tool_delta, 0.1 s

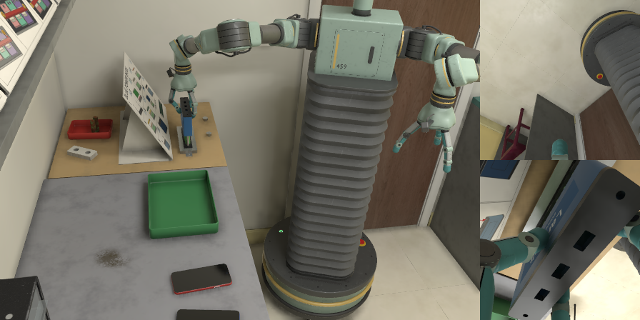R -180 796 1562, 1 100 0, 98 -1 18, 61, tips 0 -19 147, 42 25 148, -41 25 148. L 545 670 1101, 0 100 0, -98 0 17, 142, tips 0 82 147, 71 -41 147, -71 -41 147. Base. Camera 929, 2 54 84, 100 -3 0

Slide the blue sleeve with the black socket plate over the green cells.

R500499519499500500485t500508497i498494500m503494500 L500500500 B500500500
